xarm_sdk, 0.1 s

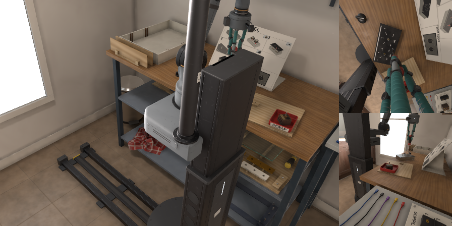R 170 -439 1091, 0 -1 -100, 41 -91 0, 32. Base. Camera -543 791 1745, 54 -59 -60, -72 -70 5
arm.set_servo_cartesian([170.1, -439.0, 1091.4, 179.7, 0.2, 24.0])
arm.set_gripper_position(210)
base.move(0.0, 0.0, 0.0)

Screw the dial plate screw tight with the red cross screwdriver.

arm.set_servo_cartesian([168.8, -439.4, 1078.4, 179.7, 0.2, 23.9])
arm.set_gripper_position(0)
base.move(0.2, 0.0, 0.0)
